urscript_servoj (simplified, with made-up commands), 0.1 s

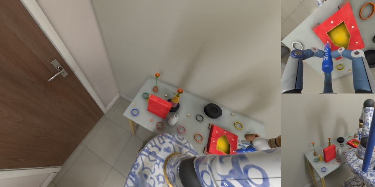R joints 48 22 1 119 0 39 -72, 326 -289 131, 0 0 -100, 91 43 0, 17, tips 0 -18 132, 14 8 131, -14 8 131. Torso joints 535. Base. Camera 2 185 767, 49 27 -83, 48 -88 0
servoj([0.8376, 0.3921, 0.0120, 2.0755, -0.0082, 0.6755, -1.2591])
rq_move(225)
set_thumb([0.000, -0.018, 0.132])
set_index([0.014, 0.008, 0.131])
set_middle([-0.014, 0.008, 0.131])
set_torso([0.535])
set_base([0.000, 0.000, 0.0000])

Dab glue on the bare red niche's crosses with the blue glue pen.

servoj([0.8334, 0.3649, 0.0131, 2.0257, -0.0076, 0.7525, -1.2546])
rq_move(251)
set_thumb([0.000, -0.010, 0.128])
set_index([0.002, 0.001, 0.124])
set_middle([-0.002, 0.001, 0.124])
set_base([0.000, 0.000, -0.0001])
